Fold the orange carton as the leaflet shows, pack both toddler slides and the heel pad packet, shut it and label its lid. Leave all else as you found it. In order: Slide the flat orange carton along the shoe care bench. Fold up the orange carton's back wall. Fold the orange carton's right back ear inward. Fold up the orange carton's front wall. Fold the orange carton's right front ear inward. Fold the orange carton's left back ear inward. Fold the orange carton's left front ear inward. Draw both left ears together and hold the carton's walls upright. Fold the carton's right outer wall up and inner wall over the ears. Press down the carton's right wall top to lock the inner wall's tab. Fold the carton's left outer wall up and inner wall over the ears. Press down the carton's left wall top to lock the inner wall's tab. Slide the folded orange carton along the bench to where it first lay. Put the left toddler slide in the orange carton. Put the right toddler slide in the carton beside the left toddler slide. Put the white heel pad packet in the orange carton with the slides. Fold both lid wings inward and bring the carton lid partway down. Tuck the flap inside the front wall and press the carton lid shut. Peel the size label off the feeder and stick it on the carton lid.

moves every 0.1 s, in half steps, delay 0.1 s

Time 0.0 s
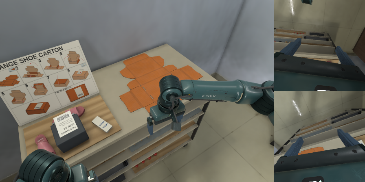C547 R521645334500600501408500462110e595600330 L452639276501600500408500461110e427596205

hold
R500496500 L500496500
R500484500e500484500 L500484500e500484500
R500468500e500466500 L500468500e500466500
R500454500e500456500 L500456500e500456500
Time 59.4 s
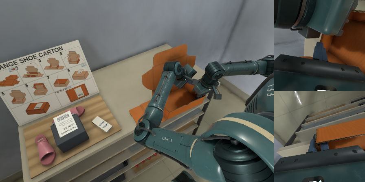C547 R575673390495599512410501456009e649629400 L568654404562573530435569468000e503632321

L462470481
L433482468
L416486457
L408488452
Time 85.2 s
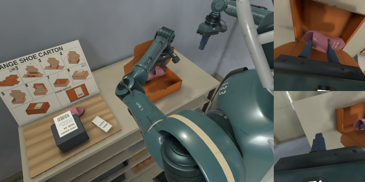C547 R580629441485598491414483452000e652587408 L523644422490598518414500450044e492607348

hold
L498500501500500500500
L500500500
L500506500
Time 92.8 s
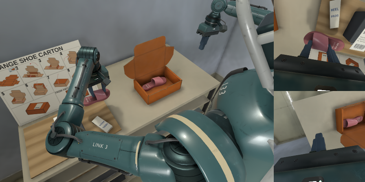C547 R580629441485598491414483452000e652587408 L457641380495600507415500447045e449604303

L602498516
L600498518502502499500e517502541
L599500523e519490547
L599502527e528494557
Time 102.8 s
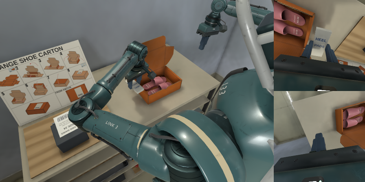C547 R580629441485598491414483452000e652587408 L496646395490599513419500442039e462605327

L567528556502512499500
L557522549500510500500
L545516537500508500500
L524508518
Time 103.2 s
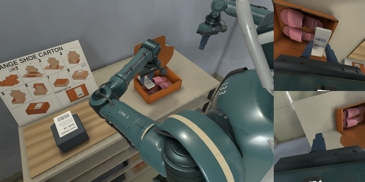C547 R580629441485598491414483452000e652587408 L509651407491599514414499448039e473606337

L505502505502502499500
hold
L500500500
L500506500
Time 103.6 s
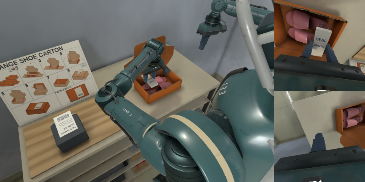C547 R580629441485598491414483451000e652587408 L511652408491598515413500450039e474607338

L500532500
L500558500500502500500
L502562499
L500550500e505518496
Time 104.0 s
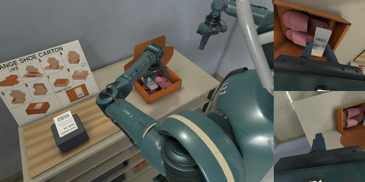C547 R580629441485598491414483452000e652587408 L511660408491598515413500450039e475611336

L500540500e503510497
L500530500
L500518500
L500506500500500500511
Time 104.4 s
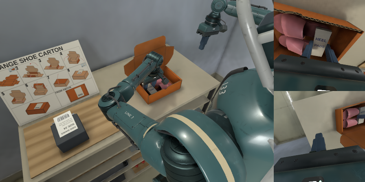C547 R580629441485598491414483452000e652587408 L511668408491598515413500451039e475613336

hold
hold
hold
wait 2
L501454498
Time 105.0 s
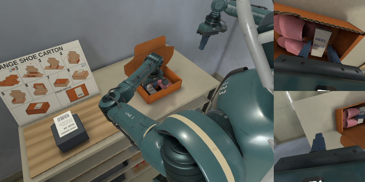C547 R580629441485598491414483452000e652587408 L511669408491598515413500451050e476614336

R496498501500496500540 L501410496500502500490
R481492505503480503500 L489404489504514499500
R463486508508460506500 L474426482508528498500
R455484510510452506500 L463444479512538497500
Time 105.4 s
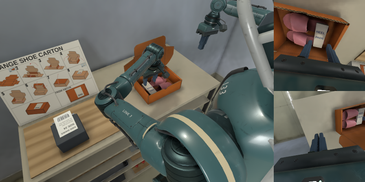C547 R578628442484598491420482442012e648587409 L510652407493598518410502457040e469607333

R453484511508450506500 L456456475514548496500
R456484512508452506500 L451460474515552496500e439484434
R456484512510452506500 L451460474515552494500e444484432
R456482512510452506500 L453460473515550494500e453488434
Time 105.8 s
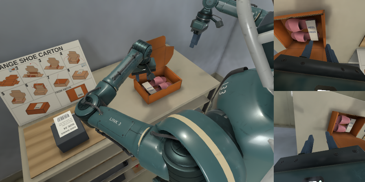C547 R569624444483598491444483419040e641587412 L501643402503596528401507488040e460604323

R454482513508452506500 L452462476515550496500
R455484510508452506500 L454464482514550496500
R455484510508452506500 L454464490514552496500
R456484512508450508500e454484506 L454466504515552496500
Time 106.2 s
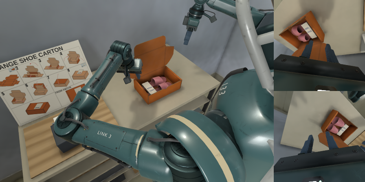C547 R557620446482598490483487402040e628585415 L490633396521591535406510531040e450601307

R456484512510450508500 L454468521515552496500
R458488512510452506500 L455472531515552496500
R461496510508452506500 L460478538515552496500
R473510507508450506500 L474492542515550496500
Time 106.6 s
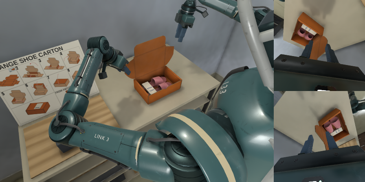C547 R549617448481598490516493402040e620582415 L481627400536586535422507562040e450600308

R486524504508454506500 L491506542514546496500
R494520502505472505500 L499510525510530499500
R498508501 L500504508
hold
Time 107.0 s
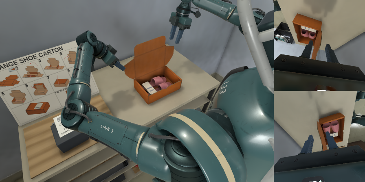C547 R545621449481597488547499411040e616584415 L477627408549582530446501584040e455600318

hold
hold
hold
L498500501
R502500501 L498502501
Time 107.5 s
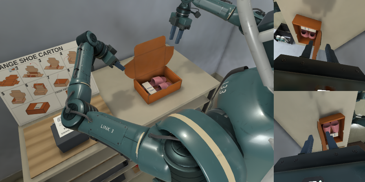C547 R545621449480597489546499411040e616584415 L477627408549582530446501584040e455600317

hold
hold
hold
R495522495500500500486 L513516509500502500486
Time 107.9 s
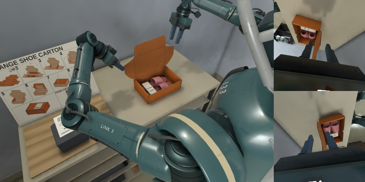C547 R545621449480597489546499411040e616584415 L477627408549582530446501584040e455600318

R492542494 L525532516
R492548494500498500500 L529538517
R493538496500498500469 L524530512500502500470
R495526495 L514520507
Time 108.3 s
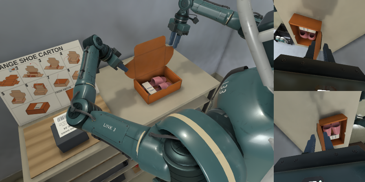C547 R543630448481597488547499412017e616589415 L482634411549582529447501585017e458603320

R496514499 L507512504
R498510499 L507508504
R499510498500502500500 L507508502500498500500
R498510494499516498500e510500499 L510508499500484500500
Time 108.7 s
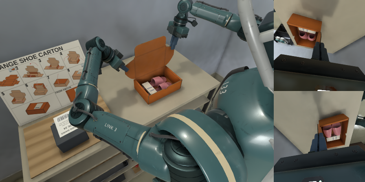C547 R543631448480597489547499412002e616590415 L483635411549582530447501585002e458604321

R499510490498530499500e517498502 L514508496498470501500
R500510485498534499500 L517508493498466501500e481508468
R500510485498536499500 L517506493500466500500
R500510485500536500500 L517506493500464500500
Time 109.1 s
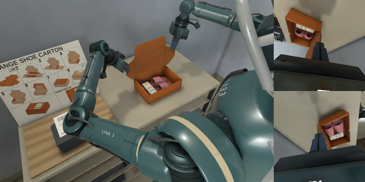C547 R544631446479597493527499404002e620589415 L484635410541582539430501572002e455606315

R500510484500536500500 L519506493500464500500
R500512484500536500500 L519506495502464499500
R498512484500536500500 L519508495502464501500
R497512482501536502500 L521508494502466501500
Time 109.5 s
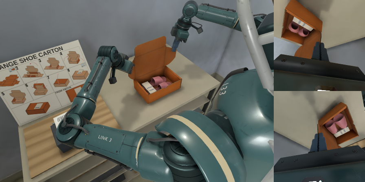C547 R544631443476597502496502400002e626589415 L488635407526582552411499546002e452606308

R499512482501536502500 L521506494504466501500
R497512482501536502500 L521506494504466501500
R498512484501536502500 L522506496504466501500
R498512484501534502500 L520506497504466501500
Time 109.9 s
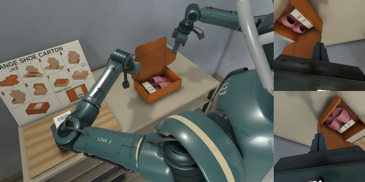C547 R544631439475596512469504405002e629590414 L491636406509580560402497520002e452608307

R496512485501534504500 L520506499506466500500e508506514
R496514485501536504500 L520506499506466500500
R494514485501536504500 L520506499506466498500
R494514487499536504500 L519506501506466498500
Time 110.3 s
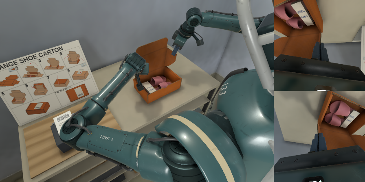C547 R544632436476595520448505415002e630590414 L494637405494577563400496496002e453609309

R494514487499536504500 L519506501506466498500
R495514489499536504500 L519504501506466498500
R493514489499536504500 L518504504506466498500
R493514489499536504500 L516506504508466498500
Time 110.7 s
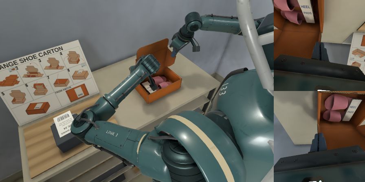C547 R542632433478593529425503434002e628592414 L498637405476574563406498466002e460614318

R494514491500536506500 L516506504508466498500
R494514491500536506500 L516506504508466498500
R494514491500534506500 L516506504508468500500e534510532
R501520487509522510500 L512512497516480504500e520512513
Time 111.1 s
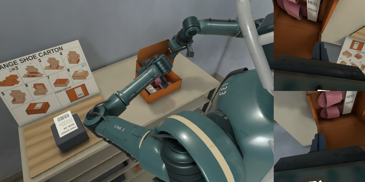C547 R541633431481592535412499453002e626593414 L501638405462571560416501446002e465617324

R510526483520508513500 L509518489524494512500e504518491
R513530480525500514500 L508522485525500516500e497520482
R514530482524500512500 L507520486525500516500
R512532482524500512500 L507522488525502516500
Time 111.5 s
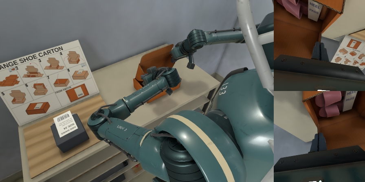C547 R542636427473581552410496457002e630596414 L503642403453555569419504441002e467620323

R512532484524498512500e523522492 L505522488525502516500
R512532484524496512500e520522490 L505522488523504517500
R513532486523496510500 L503522489521506517500
R513532488525494508500 L503522489522506519500
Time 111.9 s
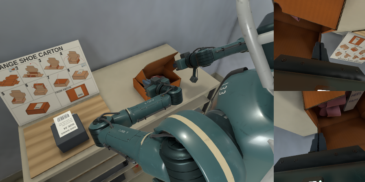C547 R545642423462562568411496454002e636603411 L505647400449530580416504445002e467626318

R511530489524494506500 L502522491522508519500
R506520492513496503500 L500512494513506511500
hold
R502506499
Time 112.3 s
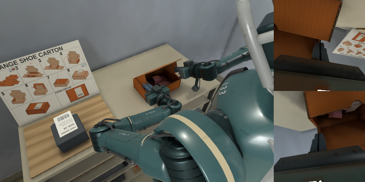C547 R546646422457552574413499450002e638607410 L505650398450518585414501449002e467628316

hold
hold
hold
R502506499498500499520
hold
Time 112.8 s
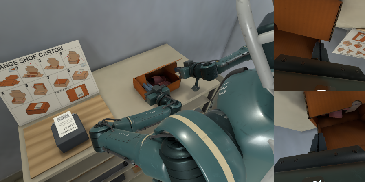C547 R547646422457552574413499450005e639607410 L505650398449518584414501448002e467628316

L500500500500500500500
L500502500
hold
hold
R507492488
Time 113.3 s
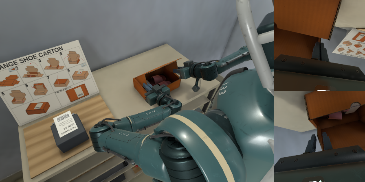C547 R547646422457553573413499450022e639607410 L505650398449518584414501448002e467628316

R520476466
R530472467500492500500
R534480489500478500500
R536488511499466498500e603448468
